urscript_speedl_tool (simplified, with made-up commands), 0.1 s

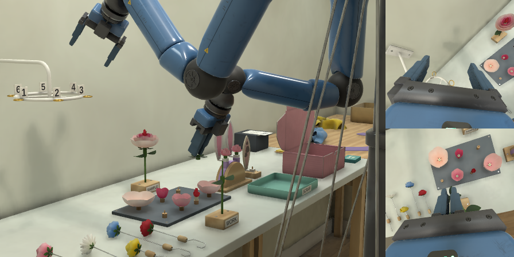R 10 312 1535, -38 87 32, 64 0 77, 10. L -267 51 1555, -51 72 47, 84 53 9, 94. Base. Camera 1296, 0 16 99, 100 0 0

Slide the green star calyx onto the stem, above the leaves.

right: speedl(in_tool([-0.046, 0.033, -0.063, 0.32, 0.00, -0.55]), a=5)
right: rq_move(227)
left: speedl(in_tool([0.000, 0.000, 0.000, 0.00, 0.00, 0.00]), a=5)
left: rq_move(0)
set_base([0.000, 0.000, 0.00])
